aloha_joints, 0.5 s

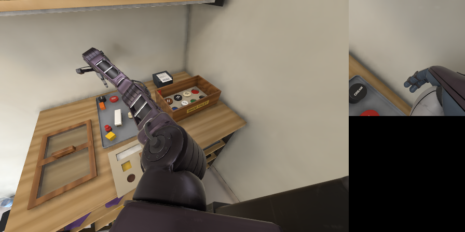R joints 57 53 -9 51 20 -76 25, 531 -623 150, 4 -6 -100, 58 -81 7, 67, tips 13 -1 104, 20 79 106, 5 79 105, -9 34 55, -18 33 50. Torso joints 667. Base. Head -83 49. Camera 60 -81 526, 8 -65 -75, -99 -12 0
[1.004, 0.928, -0.157, 0.890, 0.341, -1.320, 0.441, 0.83, 0.013, -0.001, 0.104, 0.020, 0.079, 0.106, 0.005, 0.079, 0.105, -0.009, 0.034, 0.055, -0.018, 0.033, 0.050, 0.667, 0.000, 0.000, 0.000, -1.448, 0.849]

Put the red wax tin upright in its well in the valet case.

[0.842, 0.886, -0.122, 0.825, 0.348, -1.136, 0.482, 0.83, 0.013, -0.001, 0.104, 0.020, 0.079, 0.106, 0.005, 0.079, 0.105, -0.009, 0.034, 0.055, -0.018, 0.033, 0.050, 0.667, 0.000, 0.000, 0.000, -1.448, 0.849]
